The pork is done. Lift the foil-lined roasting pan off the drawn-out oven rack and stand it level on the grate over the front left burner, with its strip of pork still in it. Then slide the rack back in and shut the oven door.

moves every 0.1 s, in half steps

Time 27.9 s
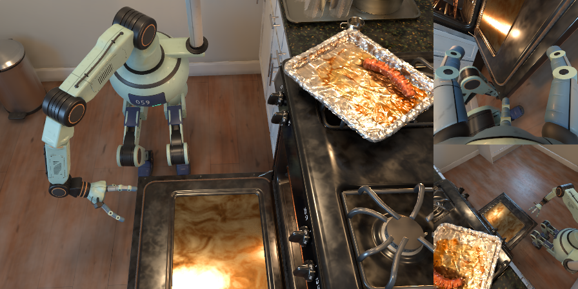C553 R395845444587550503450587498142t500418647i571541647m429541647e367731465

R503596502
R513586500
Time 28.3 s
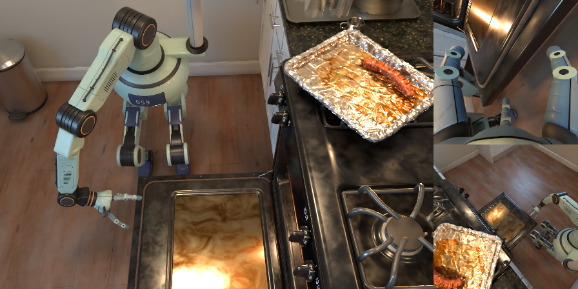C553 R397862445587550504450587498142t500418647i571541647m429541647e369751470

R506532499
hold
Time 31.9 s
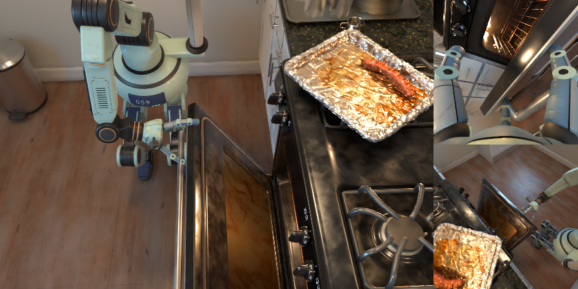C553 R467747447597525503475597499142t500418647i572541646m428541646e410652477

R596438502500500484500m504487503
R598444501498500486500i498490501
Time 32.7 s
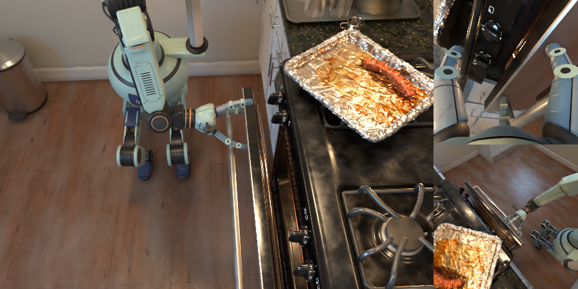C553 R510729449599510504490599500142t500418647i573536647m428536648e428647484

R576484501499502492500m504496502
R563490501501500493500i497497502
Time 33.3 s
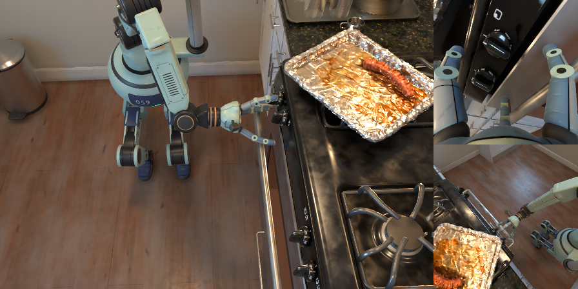C553 R527726449600505503495600500142t500418647i570537648m432537648e437649484

R529498502m497505498
R517498501501500498500i501503499
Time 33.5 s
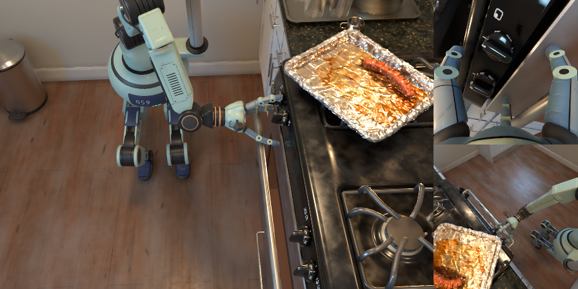C553 R530726449600504503496600500142t500418647i571540647m430540647e438650484

hold
hold
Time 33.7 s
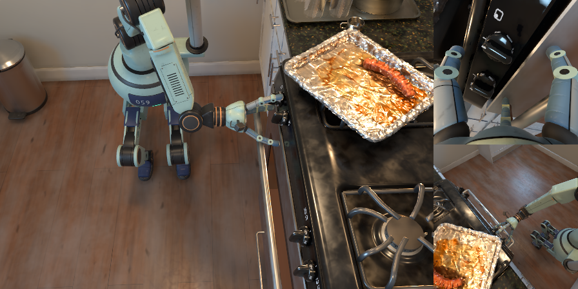C553 R530726449600504503496600500142t500418647i571541647m429541647e439650484

R480498499
R460494499
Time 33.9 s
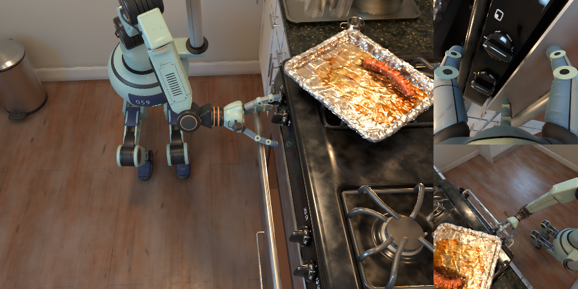C553 R527725449600504503496600500142t500418647i571541647m429541647e438650484

R446490498
R437490499
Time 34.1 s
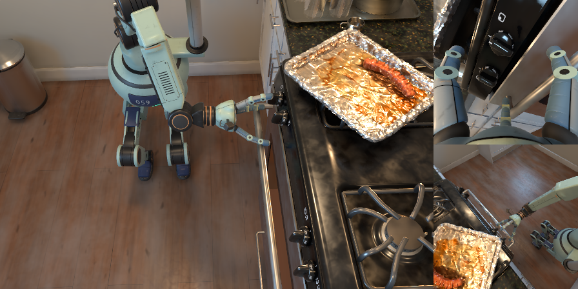C553 R521724449600504503496600500142t500418647i571541647m429541647e435648484

R427490499
R423488498
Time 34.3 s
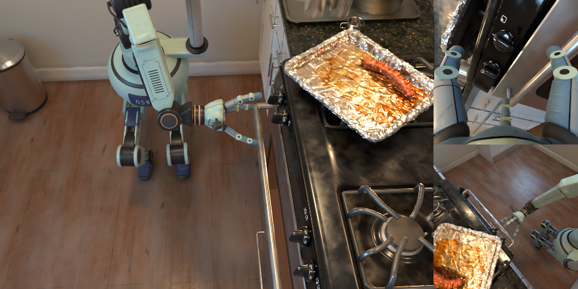C553 R512723449600504503496600500142t500418647i571541647m429541647e431646485

R428488497
R438490497
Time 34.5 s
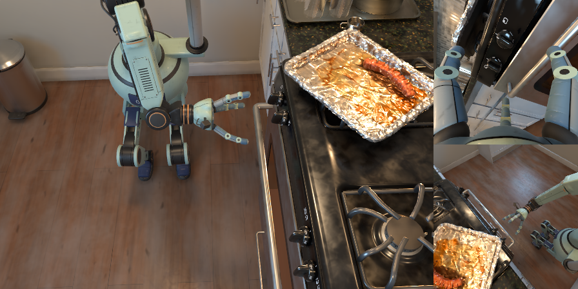C553 R505722448600504503496600500142t500418647i571541647m429541647e427645487

R448492497
R458494498
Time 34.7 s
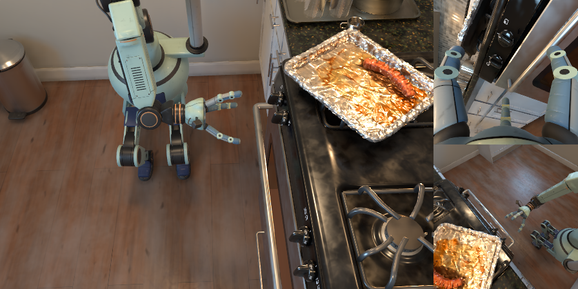C553 R500721448600504503496600500142t500418647i571541647m429541647e424644487

R477498500
hold
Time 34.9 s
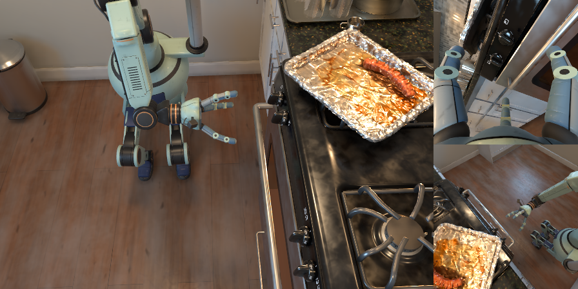C553 R498721448600504503496600500142t500418647i571541647m429541647e423643488

R500500500
hold
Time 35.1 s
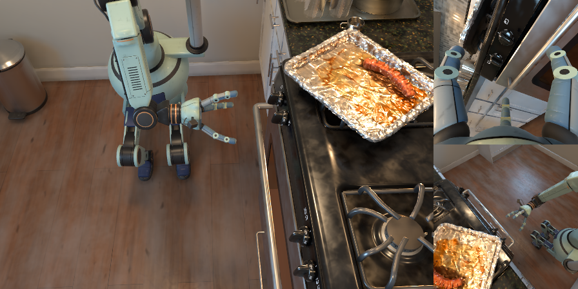C553 R498721448600504503496600500142t500418647i571541647m429541647e423643488

hold
hold
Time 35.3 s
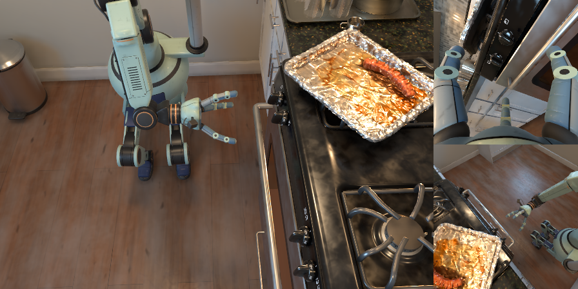C553 R498721448600504503496600500142t500418647i571541647m429541647e423643488

hold
hold
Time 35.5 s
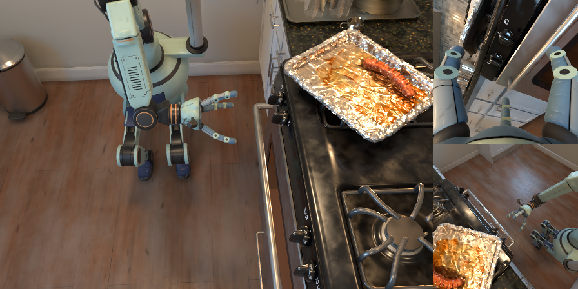C553 R498721448600504503496600500142t500418647i571541647m429541647e423643488

hold
hold
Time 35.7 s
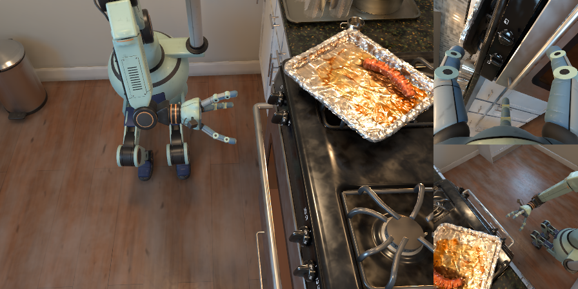C553 R498721448600504503496600500142t500418647i571541647m429541647e423643488

hold
hold
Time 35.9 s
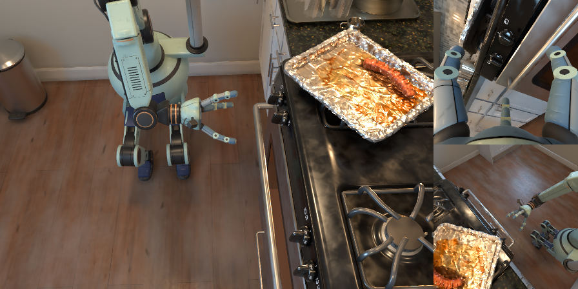C553 R498721448600504503496600500142t500418647i571541647m429541647e423643488

hold
hold
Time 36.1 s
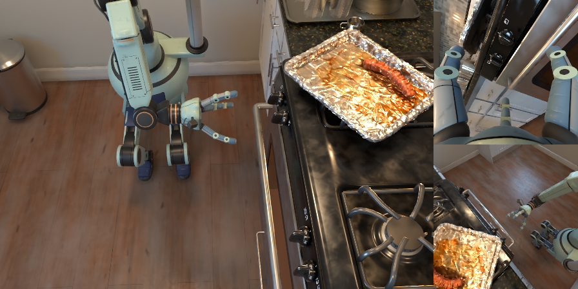C553 R498721448600504503496600500142t500418647i571541647m429541647e423643488

hold
hold
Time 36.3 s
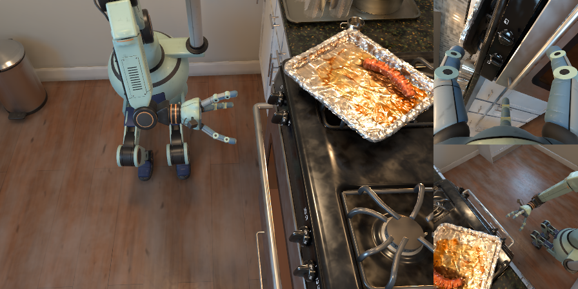C553 R498721448600504503496600500142t500418647i571541647m429541647e423643488

done
